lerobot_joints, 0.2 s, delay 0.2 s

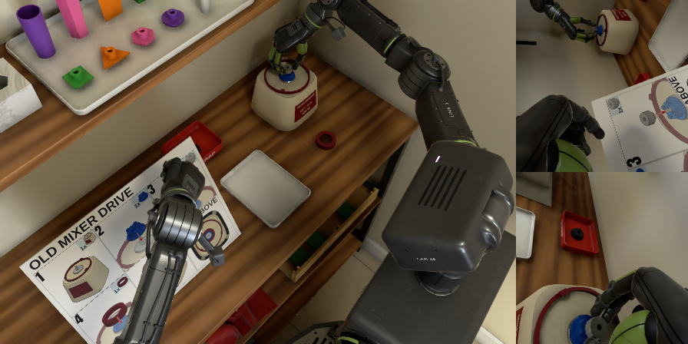R joints 85 53 -70 46 110 -80 -61, 587 -434 163, 1 1 -100, 62 79 1, 22, tips 15 27 124, 24 64 125, 6 65 125, -10 41 66, -22 39 60. L joints 92 48 -69 116 75 -60 -28, 513 93 294, 69 6 -72, -8 100 0, 30, tips 15 -15 124, 15 -78 126, 7 -43 74, -10 -40 66, -21 -39 60. Torso joints 436. Base. Camera 75 409 1144, 32 -45 -84, -80 -60 1
{"right_j1.pos": 84.5, "right_j2.pos": 53.0, "right_j3.pos": -70.4, "right_j4.pos": 45.6, "right_j5.pos": 109.6, "right_j6.pos": -79.5, "right_j7.pos": -61.4, "right_grip.pos": 23, "right_thumb_x.pos": 15.4, "right_thumb_y.pos": 27.3, "right_thumb_z.pos": 124.3, "right_index_x.pos": 23.8, "right_index_y.pos": 63.6, "right_index_z.pos": 125.1, "right_middle_x.pos": 6.2, "right_middle_y.pos": 65.2, "right_middle_z.pos": 125.2, "right_ring_x.pos": -10.3, "right_ring_y.pos": 40.6, "right_ring_z.pos": 65.9, "right_little_x.pos": -21.8, "right_little_y.pos": 38.7, "right_little_z.pos": 59.8, "left_j1.pos": 91.6, "left_j2.pos": 47.8, "left_j3.pos": -69.3, "left_j4.pos": 116.1, "left_j5.pos": 75.3, "left_j6.pos": -60.2, "left_j7.pos": -27.5, "left_grip.pos": 32, "left_thumb_x.pos": 14.9, "left_thumb_y.pos": -15.2, "left_thumb_z.pos": 124.0, "left_index_x.pos": 14.6, "left_index_y.pos": -78.1, "left_index_z.pos": 125.5, "left_middle_x.pos": 6.7, "left_middle_y.pos": -43.2, "left_middle_z.pos": 73.9, "left_ring_x.pos": -9.7, "left_ring_y.pos": -40.5, "left_ring_z.pos": 66.4, "left_little_x.pos": -21.5, "left_little_y.pos": -39.3, "left_little_z.pos": 59.8, "t1.pos": 435.8, "forward.pos": 0.0, "left.pos": 0.0, "turn_left.pos": 0.0}

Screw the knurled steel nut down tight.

{"right_j1.pos": 86.1, "right_j2.pos": 62.6, "right_j3.pos": -78.0, "right_j4.pos": 66.7, "right_j5.pos": 100.2, "right_j6.pos": -62.4, "right_j7.pos": -25.6, "right_grip.pos": 4, "right_thumb_x.pos": 16.0, "right_thumb_y.pos": 37.3, "right_thumb_z.pos": 121.6, "right_index_x.pos": 23.0, "right_index_y.pos": 59.6, "right_index_z.pos": 123.9, "right_middle_x.pos": 6.3, "right_middle_y.pos": 59.9, "right_middle_z.pos": 123.4, "right_ring_x.pos": -10.3, "right_ring_y.pos": 40.6, "right_ring_z.pos": 63.9, "right_little_x.pos": -20.8, "right_little_y.pos": 38.7, "right_little_z.pos": 57.8, "left_j1.pos": 91.8, "left_j2.pos": 47.7, "left_j3.pos": -69.1, "left_j4.pos": 116.0, "left_j5.pos": 75.5, "left_j6.pos": -60.4, "left_j7.pos": -27.6, "left_grip.pos": 32, "left_thumb_x.pos": 14.9, "left_thumb_y.pos": -15.2, "left_thumb_z.pos": 124.0, "left_index_x.pos": 14.6, "left_index_y.pos": -78.1, "left_index_z.pos": 125.6, "left_middle_x.pos": 6.7, "left_middle_y.pos": -43.2, "left_middle_z.pos": 74.0, "left_ring_x.pos": -9.7, "left_ring_y.pos": -40.6, "left_ring_z.pos": 66.4, "left_little_x.pos": -21.3, "left_little_y.pos": -39.1, "left_little_z.pos": 59.2, "t1.pos": 434.0, "forward.pos": 0.0, "left.pos": 0.1, "turn_left.pos": 0.0}
